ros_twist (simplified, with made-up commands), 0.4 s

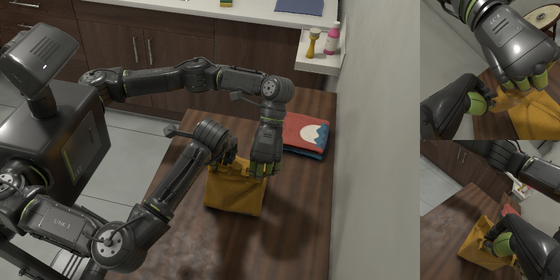R 461 61 176, 0 -1 -100, -1 100 -1, 1, tips 14 37 125, 21 52 126, 4 53 126, -13 48 122, -28 49 109. L 576 60 177, 0 0 -100, 0 100 0, 0, tips 15 -41 124, 21 -56 126, 4 -54 126, -12 -48 122, -27 -50 110. Base. Camera 624 -614 933, -18 70 -70, 97 26 1

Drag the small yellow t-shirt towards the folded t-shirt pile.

right_twist: {linear: {x: 0.003, y: 0.111, z: -0.015}, angular: {x: 0.00, y: 0.00, z: 0.00}}
right_gripper: {position: 0.000}
right_thumb: {thumb_x: 0.000, thumb_y: 0.000, thumb_z: 0.000}
right_index: {index_x: 0.000, index_y: 0.000, index_z: 0.000}
right_middle: {middle_x: 0.000, middle_y: 0.000, middle_z: 0.000}
right_ring: {ring_x: 0.000, ring_y: 0.000, ring_z: 0.000}
right_little: {little_x: 0.000, little_y: 0.000, little_z: 0.000}
left_twist: {linear: {x: 0.002, y: 0.113, z: -0.014}, angular: {x: -0.01, y: 0.00, z: 0.00}}
left_gripper: {position: 0.000}
left_thumb: {thumb_x: 0.000, thumb_y: 0.000, thumb_z: 0.000}
left_index: {index_x: 0.000, index_y: 0.000, index_z: 0.000}
left_middle: {middle_x: 0.000, middle_y: 0.000, middle_z: 0.000}
left_ring: {ring_x: 0.000, ring_y: 0.000, ring_z: 0.000}
left_little: {little_x: 0.000, little_y: 0.000, little_z: 0.000}
cmd_vel: {linear: {x: 0.000, y: 0.000}, angular: {z: 0.000}}
